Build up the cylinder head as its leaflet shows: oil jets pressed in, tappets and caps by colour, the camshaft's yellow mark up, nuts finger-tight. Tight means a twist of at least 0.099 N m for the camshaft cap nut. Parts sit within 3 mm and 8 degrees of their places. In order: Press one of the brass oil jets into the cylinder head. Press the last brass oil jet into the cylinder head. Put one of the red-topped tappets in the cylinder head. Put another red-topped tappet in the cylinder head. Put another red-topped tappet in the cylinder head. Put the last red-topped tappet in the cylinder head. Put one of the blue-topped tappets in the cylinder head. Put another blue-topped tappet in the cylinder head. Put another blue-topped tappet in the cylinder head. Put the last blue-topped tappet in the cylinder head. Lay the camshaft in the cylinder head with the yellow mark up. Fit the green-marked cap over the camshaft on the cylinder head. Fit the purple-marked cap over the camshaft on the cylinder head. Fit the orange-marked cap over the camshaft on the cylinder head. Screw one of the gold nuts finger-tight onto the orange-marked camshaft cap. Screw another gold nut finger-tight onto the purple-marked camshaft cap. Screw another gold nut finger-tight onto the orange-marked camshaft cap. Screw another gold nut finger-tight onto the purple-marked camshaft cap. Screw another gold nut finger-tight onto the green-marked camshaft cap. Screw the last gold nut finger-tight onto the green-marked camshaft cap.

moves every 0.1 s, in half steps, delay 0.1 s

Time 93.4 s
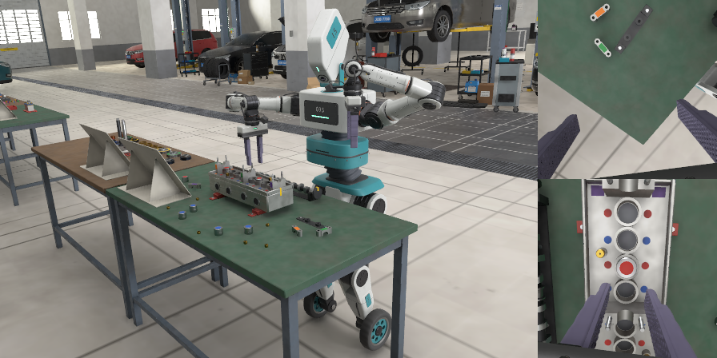C517 R474639759501600498412500453045e455582833 L572603678500600500508500600128e642562676

R427496570496538497505e505502594
R427500570496538497500e510510588
R425500570496538499500e514512583
R425502572498538500500e519508578
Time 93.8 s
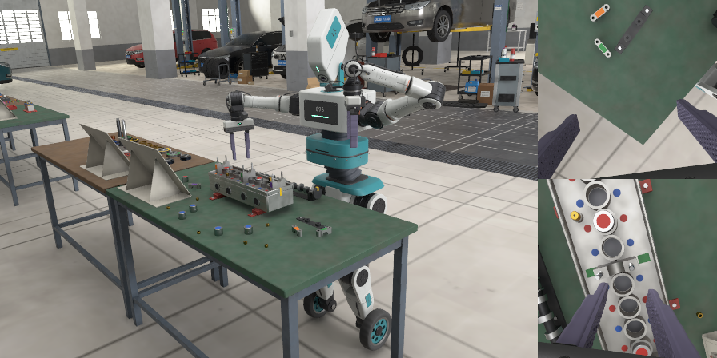C517 R456638777501600494401500484050e458584853 L572603678500600500508500600128e642562676

R425502572498538500504e522508572
R425500570496538499500e525508568
R425498570496540501500
R425500570496540501500
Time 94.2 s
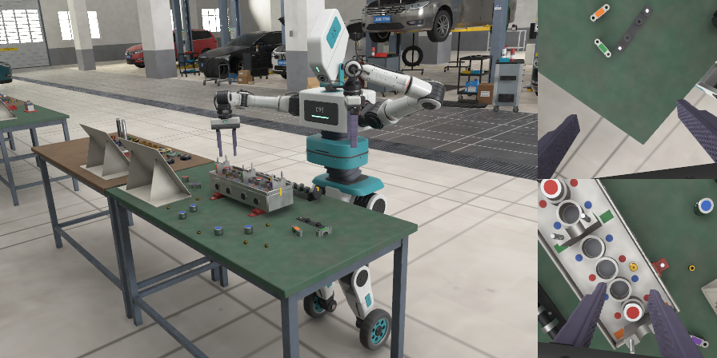C517 R440638793500600490401501514054e463585868 L572603678500600500508500600128e642562676

R425500570498538502505
R425500572498538502500
R423500572498538502500
R423500572495538503500
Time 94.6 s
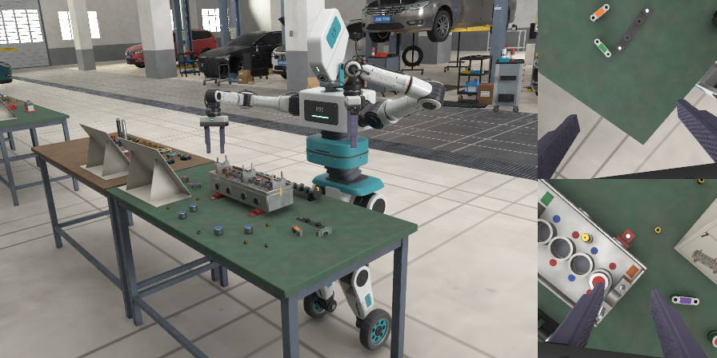C517 R426638807497599488408501538059e468587876 L572603678500600500508500600128e642562676

R423500572495538503500
R425502572497538504500
R425508572497538504500
R425514572497538504500
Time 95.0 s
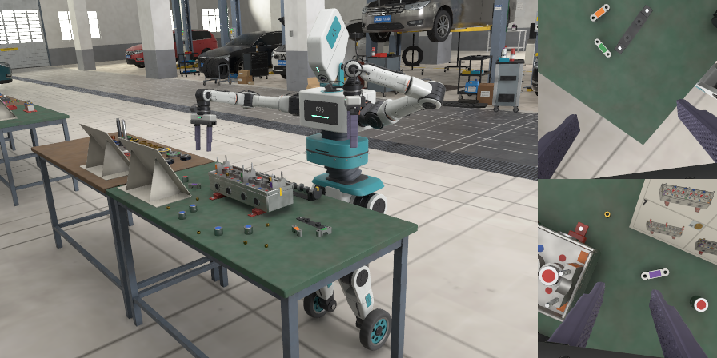C517 R410639823491599487423501563059e471588880 L572603678500600500508500600128e642562676

R425520570497538506500
R426530568499540506500
R428538568499540504500
R430544565499538506500e493500491 Le498500500
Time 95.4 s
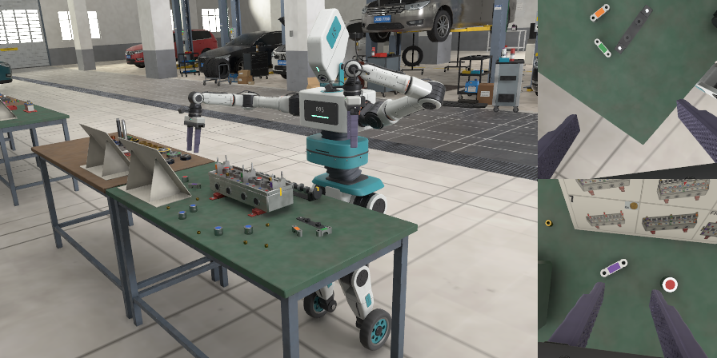C517 R392646841485598489448501585059e470589880 L572603678500600500508500600128e642562676

R435552561499538506500
R441560556497538506500
R451570546499536506500
R467576530499534506500
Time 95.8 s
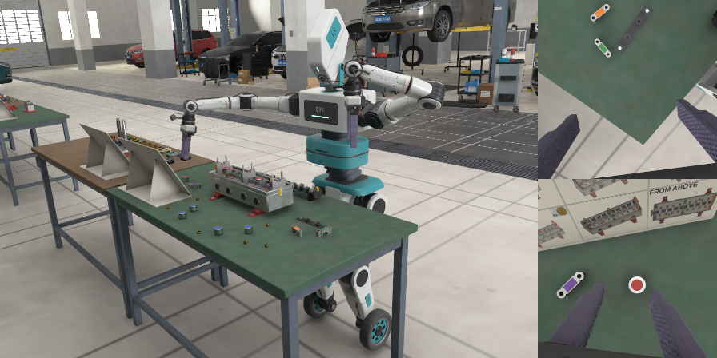C517 R380660852479598493473501596059e468591876 L572603678500600500508500600128e642562676

R482576514499528506500
R493560505501516504500
R498538500
R500516498
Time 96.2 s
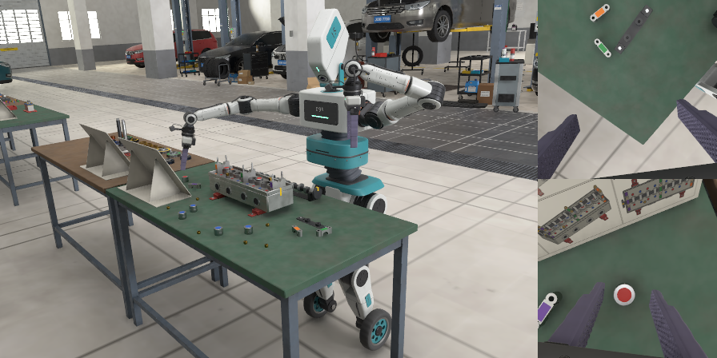C517 R379671854476597496484500599059e467594875 L572603678500600500508500600128e642562676

hold
hold
R500502498
R500512498
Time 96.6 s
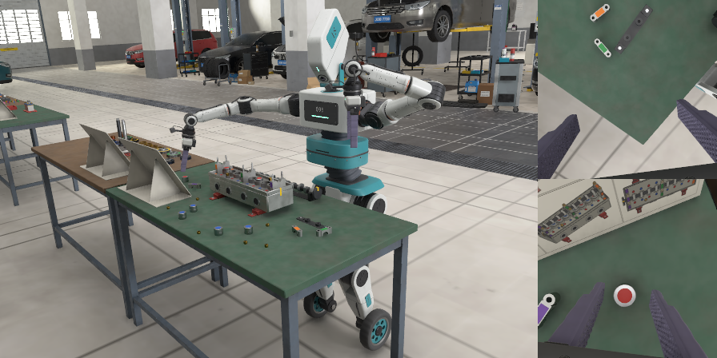C517 R379671854476597496483500599059e467594875 L572603678500600500508500600128e642562676

R500524498500500500495
R502538498
R502546498500500500486
R502536498
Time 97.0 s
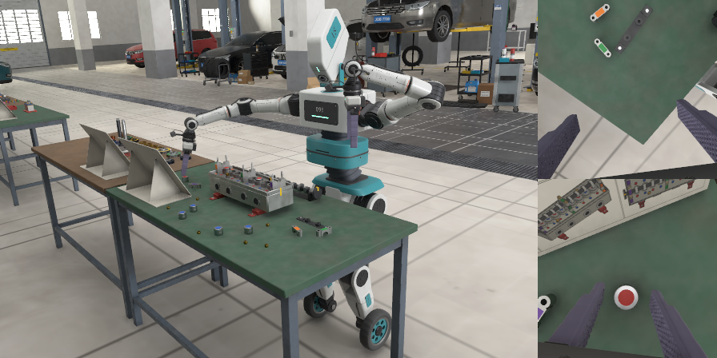C517 R379679853476597496483500599059e466596874 L572603678500600500508500600128e642562676

R500522500
R500510500
hold
hold
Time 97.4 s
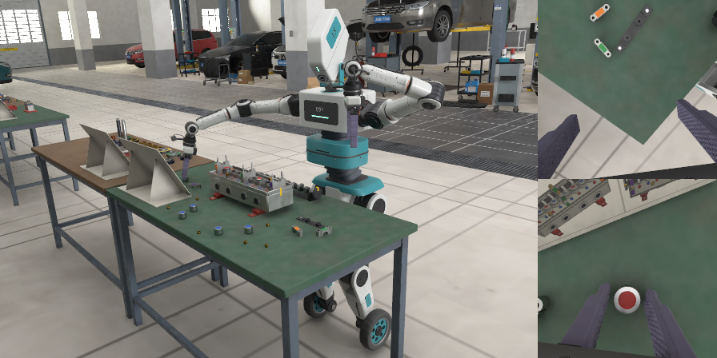C517 R379682853476597496483500599045e466597873 L572603678500600500508500600128e642562676

R500500500500500500460
R500500500500500500460
R500500500500500500490
R500500500500500500490
R500500500500500500490
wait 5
R500482500
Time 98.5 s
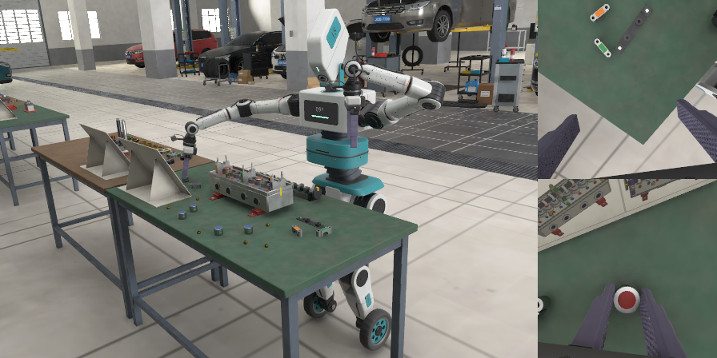C517 R379682853476597496483500599033e466597873 L572603678500600500508500600128e642562676

R502458498500498500500
R510430489500488500500
R521414481500476500500
R535414467500470500500
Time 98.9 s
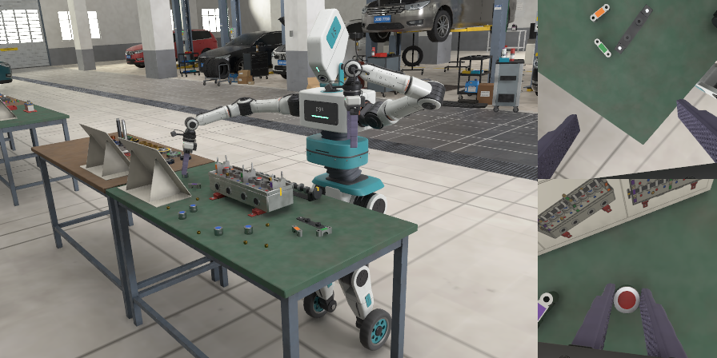C517 R381671851476597494477500597033e469594878 L572603678500600500508500600128e642562676

R549422456500470500500
R556430449500470500500
R558434446500470498500
R561440442500468498500
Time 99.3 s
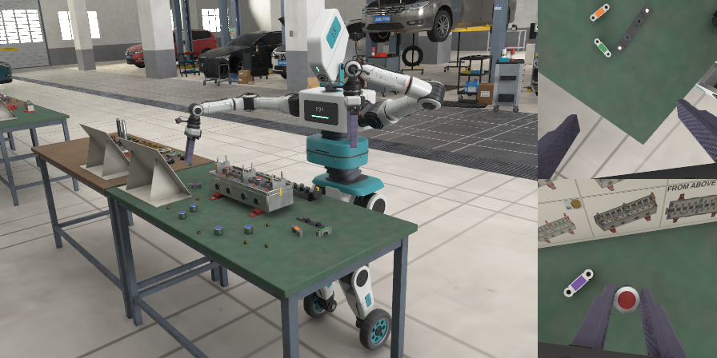C517 R393652840477597489453499588033e474591884 L572603678500600500508500600128e642562676

R565446439498468498500
R567450439498470498500
R570454437500470498500
R572460434500468498500
